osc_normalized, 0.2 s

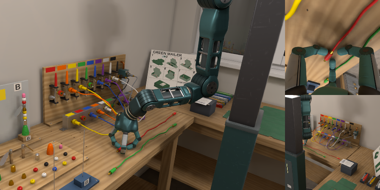R 282 205 850, 1 8 -100, -100 3 0, 29, tips 0 -23 136, 20 11 136, -20 11 137. Base. Camera -167 1000 1403, 42 -85 -32, -88 -47 10

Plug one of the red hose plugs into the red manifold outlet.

[0.000, 0.000, 0.000, 0.000, 0.000, 0.000, 0.72, 0.000, 0.000, 0.000, 0.000, 0.000, 0.000, 0.000, 0.000, 0.000, 0.000, 0.000, 0.000]
